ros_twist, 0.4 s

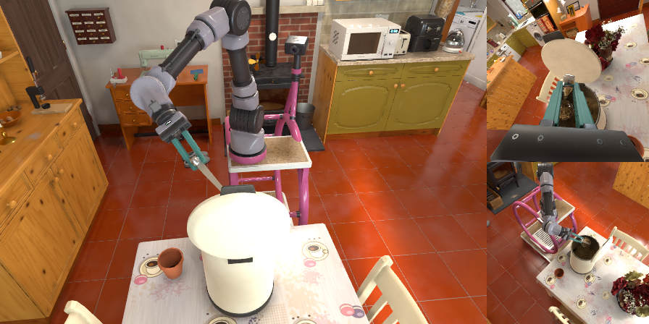R 753 -269 1350, 69 51 -51, 24 -83 -50, 19. Camera 1368 -192 1793, -80 5 -59, 8 100 -2

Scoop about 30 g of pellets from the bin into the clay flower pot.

twist: {linear: {x: -0.011, y: -0.125, z: -0.084}, angular: {x: 0.64, y: 0.14, z: -0.36}}
gripper: {position: 0.010}
